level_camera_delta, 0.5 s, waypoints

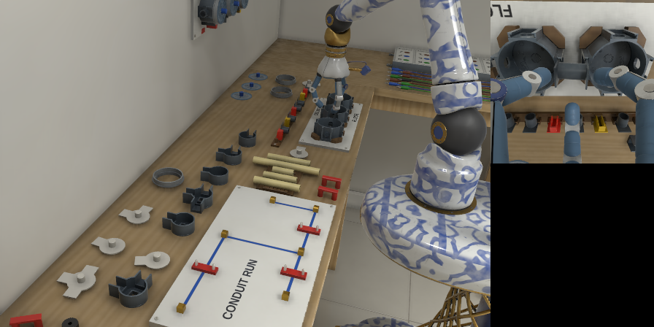R 278 572 1408, 2 100 -2, -73 0 -68, 47, tips 0 -34 146, 29 17 146, -23 14 145. Base. Camera 655, 2 49 87, 100 -5 0

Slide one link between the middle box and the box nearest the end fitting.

R500493500501500501497t500505500i495497501m500500501 B500500500
